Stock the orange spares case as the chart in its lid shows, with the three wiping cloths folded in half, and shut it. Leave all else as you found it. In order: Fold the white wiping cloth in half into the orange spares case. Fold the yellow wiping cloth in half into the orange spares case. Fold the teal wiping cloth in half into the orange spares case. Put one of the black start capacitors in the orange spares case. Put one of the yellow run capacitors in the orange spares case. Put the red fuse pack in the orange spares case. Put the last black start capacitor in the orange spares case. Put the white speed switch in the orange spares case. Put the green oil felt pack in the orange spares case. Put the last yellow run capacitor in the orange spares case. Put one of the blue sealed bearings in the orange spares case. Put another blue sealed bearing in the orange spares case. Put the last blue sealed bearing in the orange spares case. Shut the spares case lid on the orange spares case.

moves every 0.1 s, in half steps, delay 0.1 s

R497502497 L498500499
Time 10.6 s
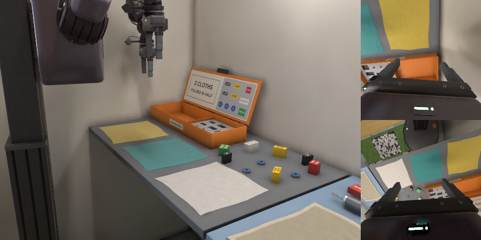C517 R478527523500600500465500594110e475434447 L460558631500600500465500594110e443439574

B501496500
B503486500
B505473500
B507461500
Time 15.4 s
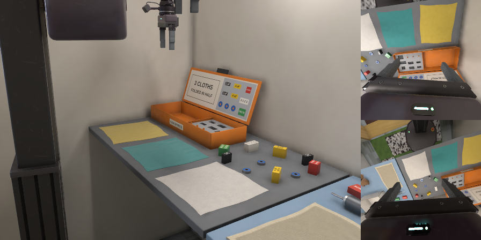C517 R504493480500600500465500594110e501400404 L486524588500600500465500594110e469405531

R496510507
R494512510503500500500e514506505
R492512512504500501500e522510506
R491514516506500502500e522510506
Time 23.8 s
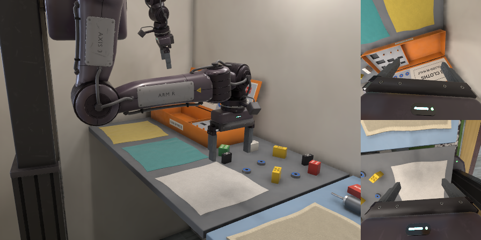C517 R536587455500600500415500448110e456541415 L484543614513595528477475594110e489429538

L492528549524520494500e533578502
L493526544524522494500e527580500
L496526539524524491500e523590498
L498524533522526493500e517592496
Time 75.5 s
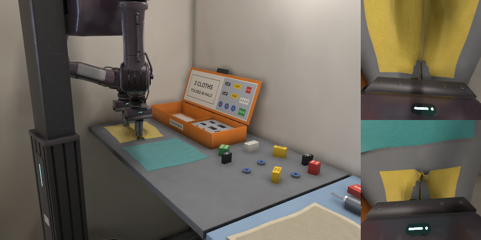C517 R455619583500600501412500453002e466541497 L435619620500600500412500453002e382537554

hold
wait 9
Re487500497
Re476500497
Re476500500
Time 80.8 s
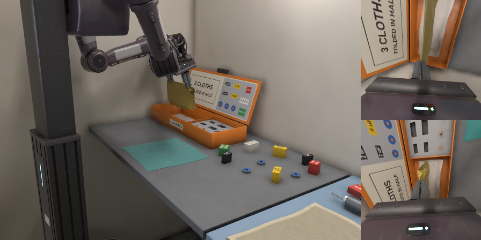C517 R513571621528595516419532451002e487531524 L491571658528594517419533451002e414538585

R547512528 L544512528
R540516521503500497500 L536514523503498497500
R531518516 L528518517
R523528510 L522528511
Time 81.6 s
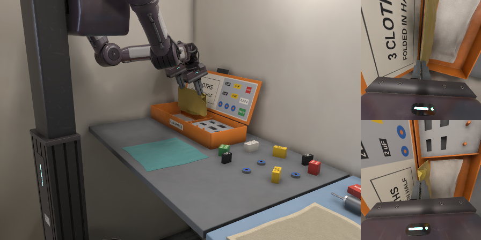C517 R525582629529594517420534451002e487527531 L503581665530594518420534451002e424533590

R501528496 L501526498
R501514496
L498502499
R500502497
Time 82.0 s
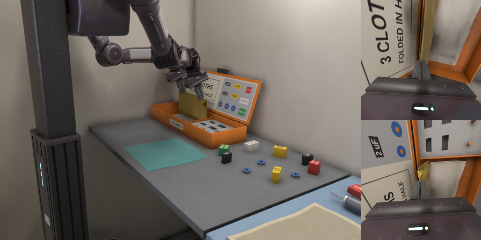C517 R525586629529594518420534451002e487527531 L503586665530594518420535451002e425533589

L498502499
hold
hold
hold
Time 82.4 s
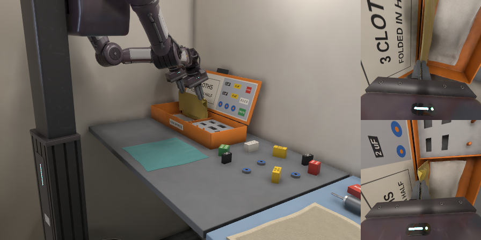C517 R525587629529594517420534451002e487527531 L503586665530594518420535451002e425533589

hold
hold
hold
hold
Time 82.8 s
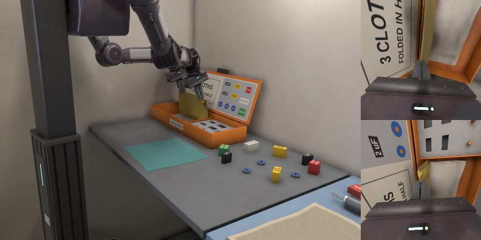C517 R525587629529594517420534451002e487527531 L503586665530594518420535451002e425533589

hold
hold
hold
hold
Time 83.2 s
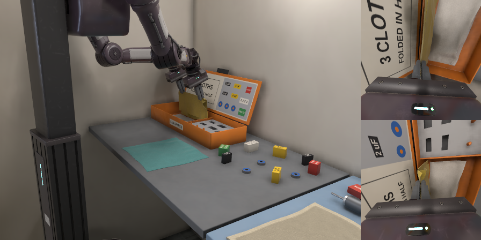C517 R525587629529594517420534451002e487527531 L503586665530594518420535451002e425533589

L498502499
R500508497 L498508499
R497516497 L498514499
R496520499501502498500 L496520499502500501500
R494524498 L493524496
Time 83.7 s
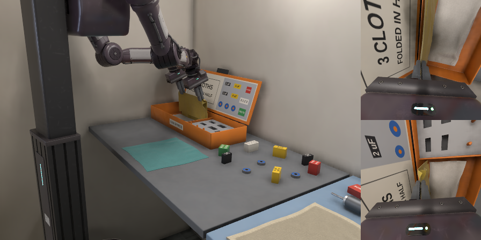C517 R525588629529594517420534451002e487527532 L503588665530594517420535451002e425533589

R490524494e506498500 L488526495
R484522491e505502494 L485524492
R482520487e501504493 L484520488
R481520486 L481518489
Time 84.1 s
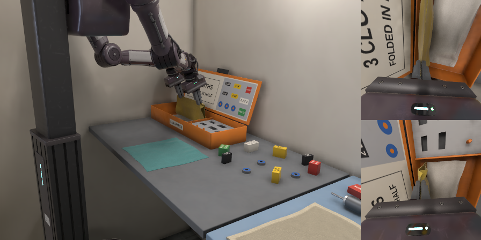C517 R523593628530594518420535452002e487527531 L501593665529594518420534451002e424534588

R481518486 L479518487e484508497
R482518487 L479518487e480510499
R482518487 L481518489e481508497
R482518487 L481518489e486506495
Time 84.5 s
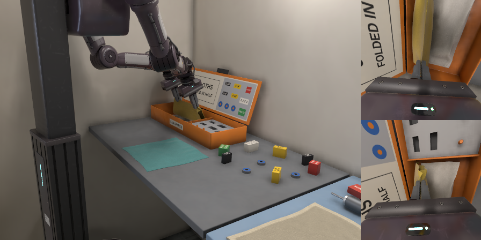C517 R519597626530594518420535451002e486529528 L497597662529594518420534451002e420536585

R482518487 L482520487e487506494
R482520487 L482520487
R483520486 L482520487
R483520486 L484518488
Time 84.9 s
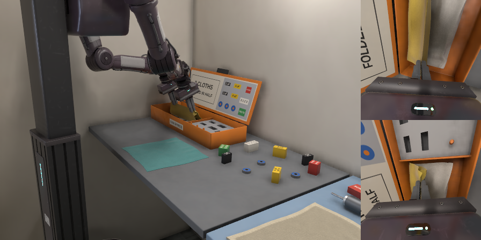C517 R514602623530594518420535451002e484531525 L492601659529594518420534451002e416538582

R482520487e504502493 L482520487
R484520488e507502492 L482520487
R485520487 L482520487
R482520487 L482520490
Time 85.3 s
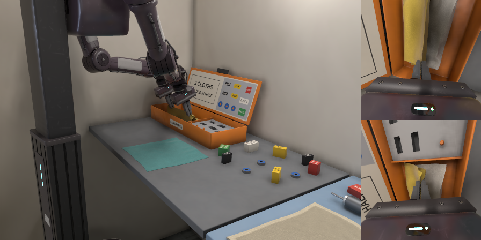C517 R511605621530594518420535452002e484532524 L489605657529594518420534451002e414538580

R484520488 L482520490
R484520488 L481520489
R484518488 L485516490
R488516489 L487514491
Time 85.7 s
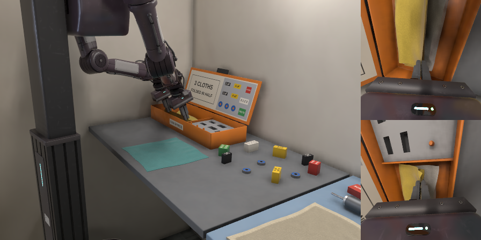C517 R507609619530594518420534451002e483533522 L485609655529594518420534451002e412539577

R491512492 L488512492
R492508493 L491508495
L497506497
hold
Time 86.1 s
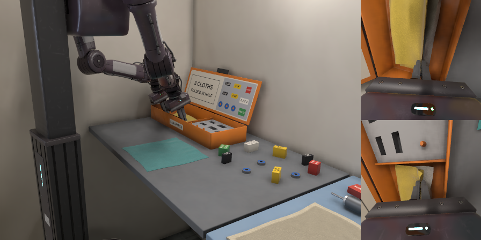C517 R505612617530594518420535451002e482534521 L482611653529594518420534451002e410539575

R501502498
L498500499
hold
hold
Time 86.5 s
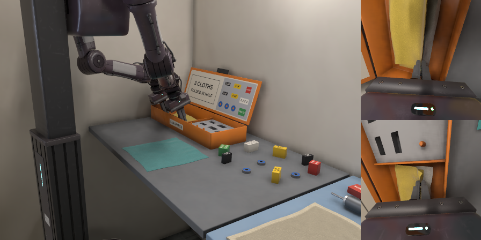C517 R505612617530594518420534451002e482534521 L482612653529594518420534451002e411539575

R500502497500500500520 L498502499500500500520
hold
hold
L500500500
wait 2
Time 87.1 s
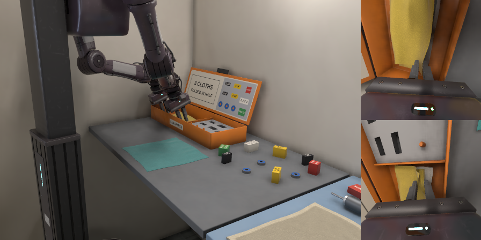C517 R505612617530594517420534451023e482534521 L482612653529594518420534451018e411539575

hold
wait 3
R498498499 L500498497
R497492497 L497492495
R494486495500498500500 L492484493e482504503
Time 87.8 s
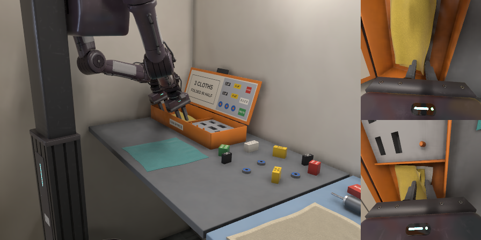C517 R505611617530594518420534451022e482534521 L482611653529594518420534451022e410539575

R491478492 L491478492e476504503
R488476492 L491476492
R488476492 L489476491
R491476492 L491474492
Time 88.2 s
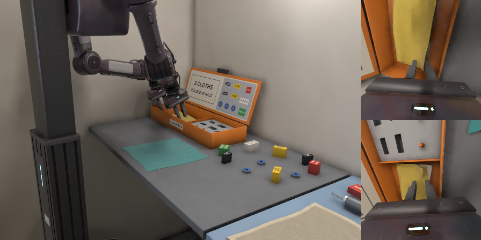C517 R502606616529594518420534451022e483535518 L480606652529594518420534451022e406540574

R491476492499500502500 L491474492499500502500
R491476492 L491476492
R491476492499500504500 L491474492500500503500
R490476494 L491476492499500504500
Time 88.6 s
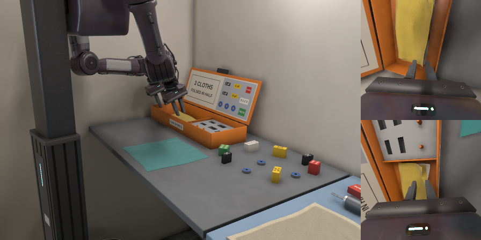C517 R501600614528594517420533450022e483535516 L478600651528594517420533451022e404540572

R492478493499500502500 L491480495
R494484495499500502500 L494484495499500502500
R495488496 L495488496499500502500
R497494497 L497494497
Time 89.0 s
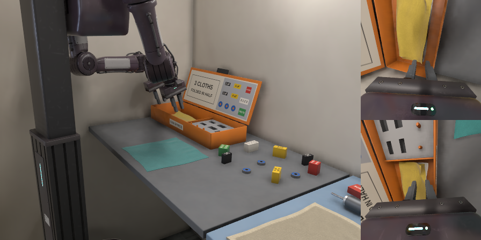C517 R499596613526595516419531450022e483536514 L477595650527595516419531451022e402541572

hold
hold
hold
R495496482497500503533 L495496482499500502533
R489490461496500505500 L489490461498500506500
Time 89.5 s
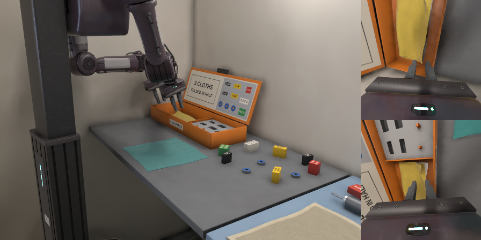C517 R499595613526595516419531450022e483536514 L476595649526595516419531450022e402541572

R485488441496500507500 L485488441496500507500
R482486429496502507500 L484486430496500507500
R484490425493502508500 L485490426495500509500
R485494426493500508500 L486494424493500508500
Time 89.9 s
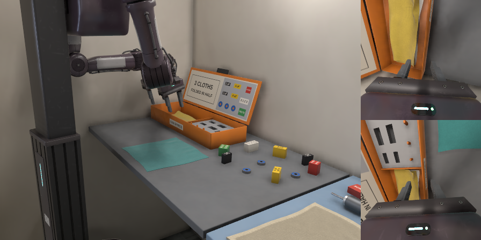C517 R495592600521597513417525450055e482539504 L473592636521597513417525450055e394541570

R489500427495500509500 L489500427493500508500
R492502427496500507500 L492504427496500507500
R492504427496500505500 L494504425498500506500
R494506425496502505500 L495504427496500505500
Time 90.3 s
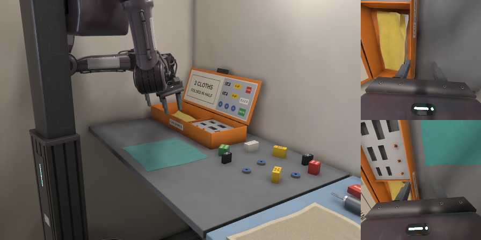C517 R493591584515598510416518449055e478541490 L471591620515598510416518449055e385541570

R496508425496502505500 L496506425495500506500
R498508424496500505500 L498508424495502506500
R499508425496500505500 L501508426496502505500
R499510425498500506500 L502510425496500505500
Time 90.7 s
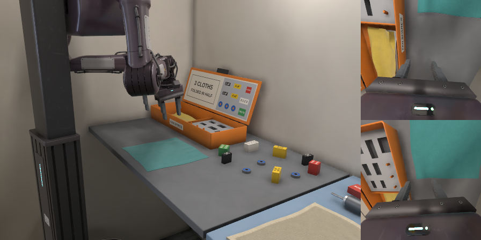C517 R492592567512599507415514449055e474539475 L470592603511599507415513449055e379540574

R499510425498500506500 L502510425498500506500
R502510425496500505500 L502510428498500506500
R504510426496500505500 L502510428496500505500
R502512425495502506500 L505512425496502505500
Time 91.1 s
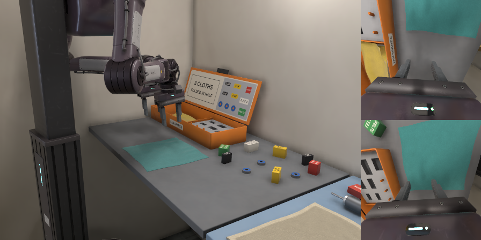C517 R492594550507600505415509449055e464535462 L471594586507600505415509448055e378540580

R503514423495502506500 L506512423496502505500
R505516425496500505500 L506514423495500506500
R506518426496500505500 L506518426495500506500
R507520432496502505500 L510522431496502505500
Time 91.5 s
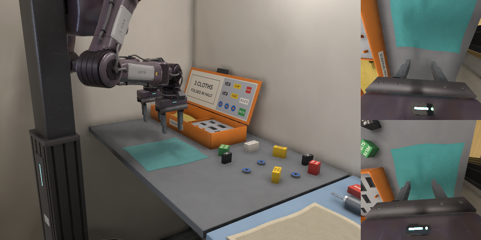C517 R494597533503600502414503449055e449530455 L472597569503600502414503449055e383541581

R507522443497502503500 L509524444497502503500
R507526456499500502500 L508524457497500503500
R505526470499500502500 L505524470
R505522483 L503522481
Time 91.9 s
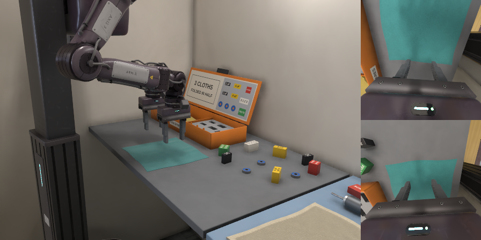C517 R495602521500600500414500449055e436526457 L474602558499600500414500449055e389541577

R502514491 L502516491
hold
hold
R497502500
hold
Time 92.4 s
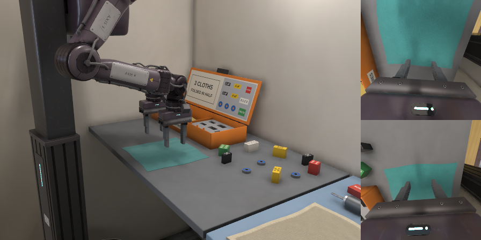C517 R496604519500600500414500450055e435525459 L475604556500600500414500449055e390541575

hold
L499502502
R497502503 L497504503
hold
R497502500
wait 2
R497514500 L497512500
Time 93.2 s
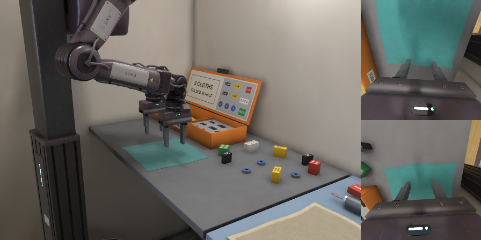C517 R496604520500600500414500450055e435526458 L475604556500600500414500449055e389541575

R497526500 L497524500
R497536500e499504507 L498536499
R499544502 L498544499
R499544502 L497542500
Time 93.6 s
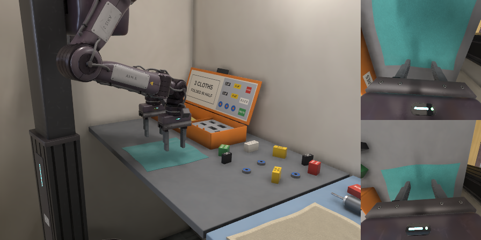C517 R496609520500600500414500450055e436526459 L475609556500600500414500449055e389541572

R498536499 L498536499
R498528499501498498500 L500528500
R500520500 L499520502
R498510499 L497512500
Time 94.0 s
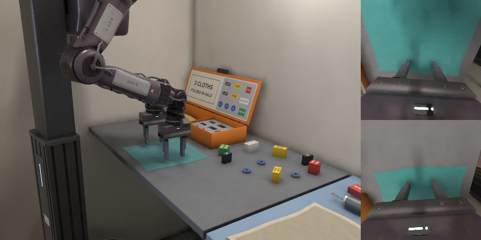C517 R496617520500600500414500449055e437528461 L474617556499600500414499449055e390541568

R497504500 Le494502513
hold
hold
hold
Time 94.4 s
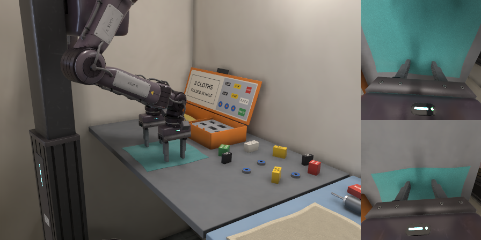C517 R496618520500600500414500449055e437528461 L474618556500600500414500449055e390541569

R498504499 L500504500
R498506499 L500508500
R499508502 L500510500
R499508502 L497508500
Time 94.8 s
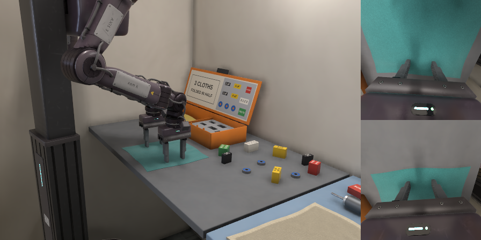C517 R496618519500600500414500449055e437528461 L474618556500600500414500449055e390541569

L497508500
R498506499 L497510500
hold
L497508500
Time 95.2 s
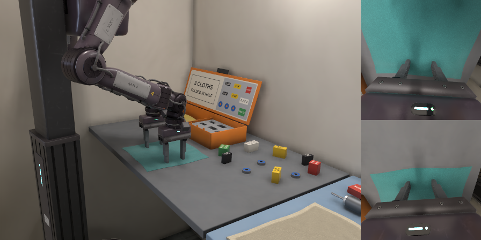C517 R496619520500600500414500449055e438529461 L474619556500600500414500449055e390541568

R498508499
hold
R498506499
hold
hold
R498506499500500500495 L497508500500500500495
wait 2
R498506499500500500495
R498508499500500500495 L499506502500500500495
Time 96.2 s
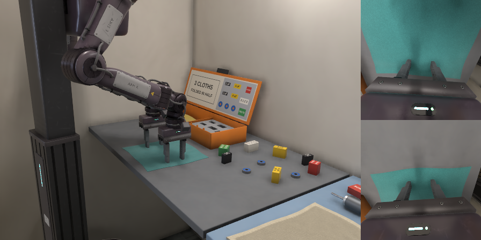C517 R496619520500600500414500449049e438529462 L474619556500600500414500449051e390541568

R498508499498500499495 L499508502
R497506500498500499495 L499508502500500500495
R498506499500500500495
R500506500500500500495 L499508502500500500495
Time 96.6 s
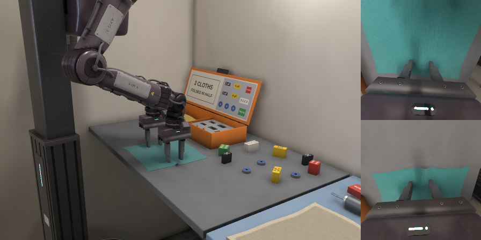C517 R496619520500600500414500449042e438529461 L474619556500600500414500449042e390541568

R500506500500500500495
R497508500500500500495 L497508500500500500495
R497508500500500500495
R497506500500500500495 L497510500502500501495
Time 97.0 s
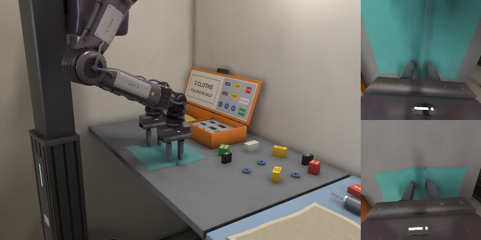C517 R496619520500600500414500449033e438529461 L474619556500600500414500449033e390541568

R498506499500500500495
R498508499500500500495 L499508502500500500495
R498508499500500500495
R498508499500500500495 L497508500500500500495
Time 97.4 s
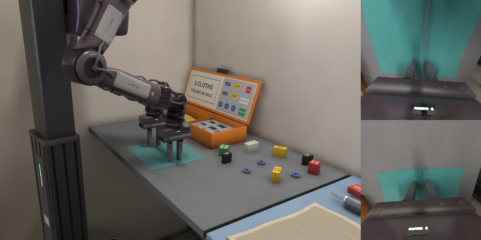C517 R496619520500600500414500449025e438529461 L474619556500600500414500449025e390541568

hold
R498508499500500500495 L499508502500500500495
hold
R498508499500500500495 L499510502500500500495
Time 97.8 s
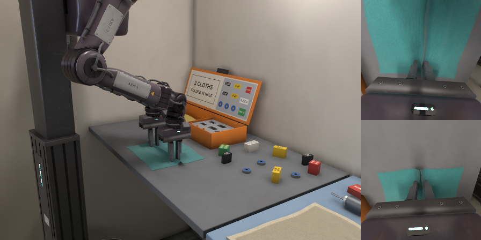C517 R496619520500600500414500449016e438529461 L474619556500600500414500449016e390541568

hold
R500508500500500500496 L499508502500500500497
hold
R498508499500500500497 L499508502500500500497
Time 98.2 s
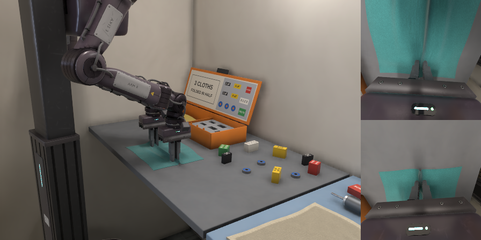C517 R496619520500600500414500449008e438529462 L474619556500600500414500449009e390541568

hold
L502508504501500498497
hold
R498508499500500500497
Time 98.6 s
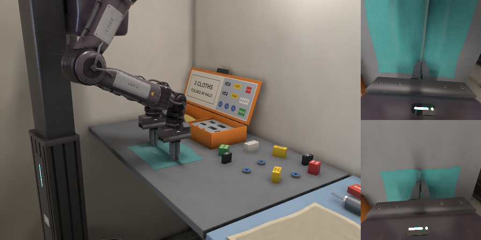C517 R496619520500600500414500449003e438529462 L474619556500600500414500450002e390541568

hold
L502510504
R498508499498500499504 L502508504500500500504
hold
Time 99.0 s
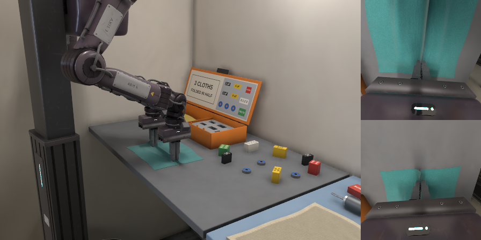C517 R496619520500600501414500449003e438529462 L474619556500600500414500450002e390541568

hold
hold
hold
hold
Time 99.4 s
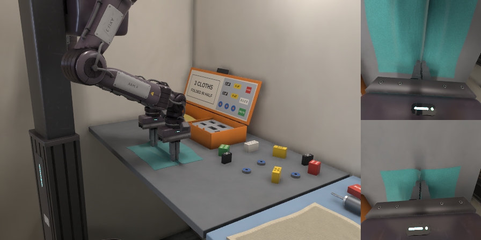C517 R496619520501600500414501449003e438529461 L474619556500600499414500450002e390541568

L502510504
hold
L502508504
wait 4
R498494499 L502494504
R500476497499500502500 L502476504
R500458497 L499458502
R498444499 L497446500503498500500
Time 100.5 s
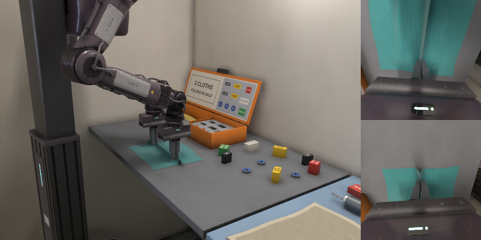C517 R496616520500600500414500449003e437528460 L475616556500600500414500450002e389541569

R498440499 L497442503
R498442499 L497442503
R498444499 L500444503500500500500
R502444501501502498500 L502446507501500498500
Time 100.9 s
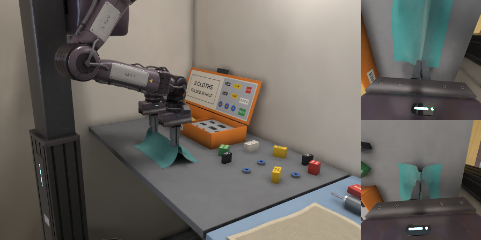C517 R496603520500600500414500449003e434525459 L475603556501600501414501449002e389541576

R505442510501502496500 L505444512504500495500
R507442517502500494500 L507442519505500494500
R511444523504500493500 L509444526505500494500
R513450530505500491500 L512450532505500494500
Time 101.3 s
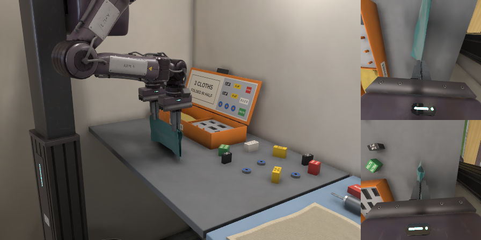C517 R497588522503600502414504450003e435524456 L476588559505600503414506449002e391541587

R515458534504500493500 L512460535505500494500
R515466537504498493500 L511466539504500493500
R513472546504498493500 L512470547504498493500
R513474552504500493500 L512472553505498494500
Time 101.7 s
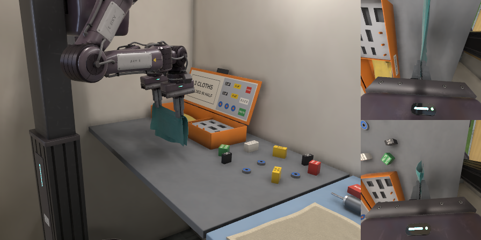C517 R501579529508600505414509449003e441527455 L479579566509599506414511449002e392540592

R514476557504500493500 L511476560505500494500
R514480563504498493500 L511480563505498494500
R514484563504498493500 L510484565505498494500
R514490563504498493500 L510486567507500492500
